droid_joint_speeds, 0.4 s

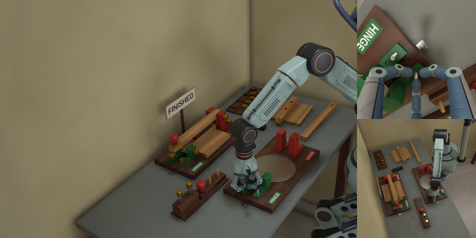R joints -43 33 89 -9 50 47, 384 371 42, 0 0 -100, 100 3 0, 17, tips 0 -17 133, 14 7 132, -14 8 132. Torso joints 181. Base. Camera 45 1612 1150, 36 -77 -52, -92 -37 -9

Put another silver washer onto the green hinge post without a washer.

[-0.01, -0.07, -0.02, 0.01, 0.09, -0.01, 0.87, 0.000, 0.000, 0.000, 0.000, 0.000, 0.000, 0.000, 0.000, 0.000, 0.000, 0.000, 0.000, 0.000]
